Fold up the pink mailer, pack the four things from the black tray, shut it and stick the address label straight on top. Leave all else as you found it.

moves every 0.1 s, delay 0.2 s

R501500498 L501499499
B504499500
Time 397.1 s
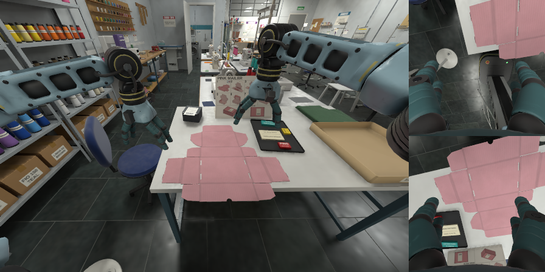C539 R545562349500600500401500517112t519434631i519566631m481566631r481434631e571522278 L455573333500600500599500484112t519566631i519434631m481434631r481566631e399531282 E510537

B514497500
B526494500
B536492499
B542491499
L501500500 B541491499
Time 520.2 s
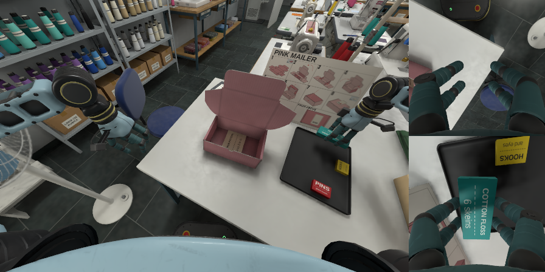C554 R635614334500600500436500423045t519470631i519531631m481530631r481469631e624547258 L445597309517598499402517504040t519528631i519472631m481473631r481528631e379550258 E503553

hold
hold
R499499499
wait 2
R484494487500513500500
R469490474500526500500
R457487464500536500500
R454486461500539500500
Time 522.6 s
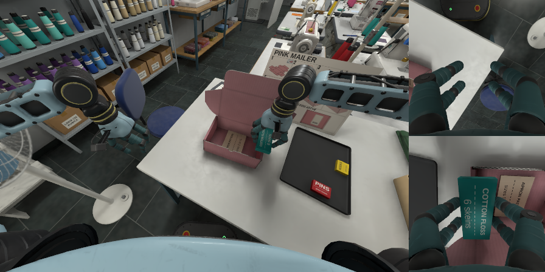C554 R554603323501600499406502534045t519470631i519531631m481530631r481469631e613536272 L445597309517598499402517504040t519528631i519472631m481473631r481528631e379550258 E503553

R430517535501503502500e436509542
R451539526502503502500e452519530
R474557516e469527520
R491558506e486528511
R499546501e492522507
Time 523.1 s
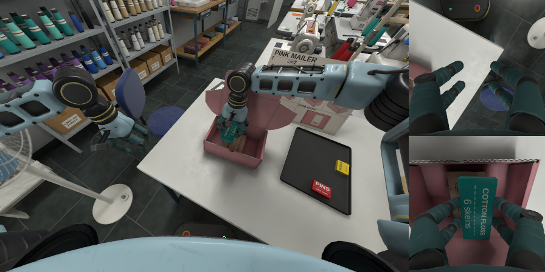C554 R528609336501600498408502538045t519470631i519531631m481530631r481469631e588537292 L445597308517598499402517504040t519528631i519472631m481473631r481528631e379550258 E503553

R501530499
R500519499
R500510499
hold
hold
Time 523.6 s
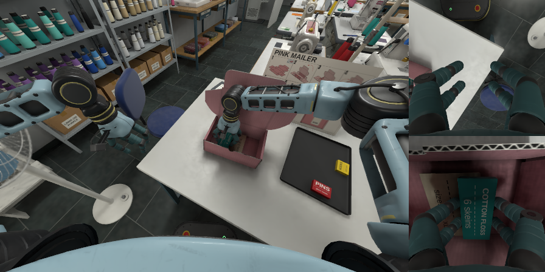C554 R525627338500600500408500539045t519470631i519531631m481530631r481469631e583545295 L445597308518598499402518504040t519528631i519472631m481473631r481528631e379550258 E503553

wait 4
R502500499
hold
hold
hold
Rt500504499i500494499m500495499r500506498
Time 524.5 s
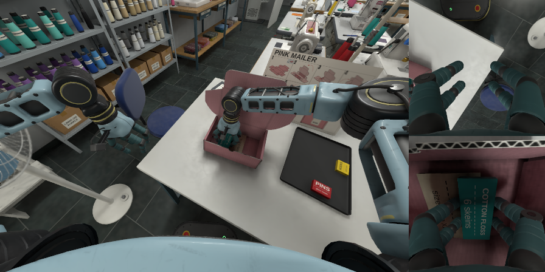C554 R526628338500600500408500539045t519470631i519531631m481530631r481469631e584546295 L445597308518598499402518504040t519528631i519472631m481473631r481528631e379550258 E503553

Rt500501500i500498500m500498500r500502500
Rt500499500i500501500m500501500r500499500
Rt500497500i500503500m500503500r500497500
Rt500495500i500505500m500505500r500495500
Rt500489500i500511500m500511500r500489500
Rt500491500i500508500m500509500r500492500
Rt500495500i500505500m500506500r500495500
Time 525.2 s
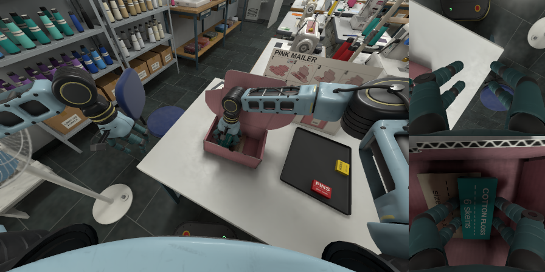C554 R526628338500600500408500539051t519467631i519534631m481533631r481466631e584546295 L445597308518598499402518504040t519528631i519472631m481473631r481528631e379550258 E503553

Rt500499500
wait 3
R501499499
R501494499
R501484499
R501460499
R503439496e508472492
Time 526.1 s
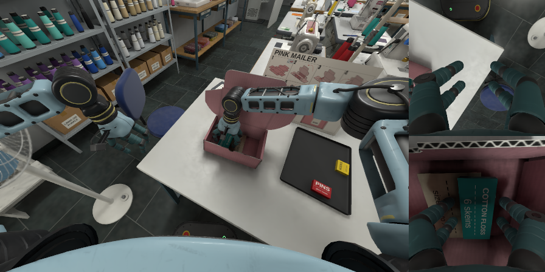C554 R526628338500600500408500539066t519459631i519541631m481541631r481459631e584546295 L445597308518598499402518504040t519528631i519472631m481473631r481528631e379550258 E503553

R519437485e524469483
R538450471e541474473
R557470459499501500500e557486462
R568484452499502500500e563495452
R573493449e564504443
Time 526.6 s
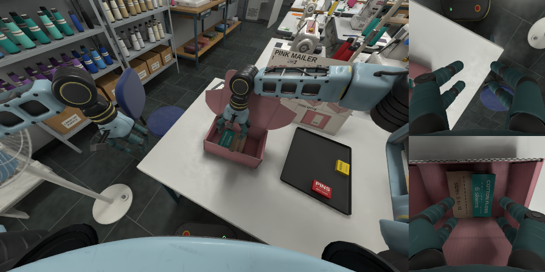C554 R531608334500600501408499539066t519459631i519541631m481541631r481459631e592536290 L445597308518598499402518504040t519528631i519472631m481473631r481528631e379550258 E503553

R574497448499502499500e560512436
R573499447498502499500e555519428
R573499447
R572500448498502499500
R573502448498502499500
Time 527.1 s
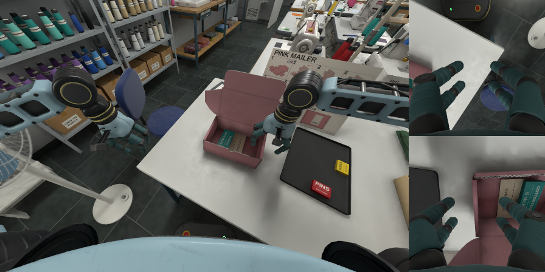C554 R560604315500600502409499541066t519459631i519541631m481541631r481459631e619538265 L445597309518598499402518504040t519528631i519472631m481473631r481528631e379550258 E503553

R572507448498504499500
R571514449499506499500
R569526451499510499500e487550419
R563534456498512499500e481541429
R543529468498509498500
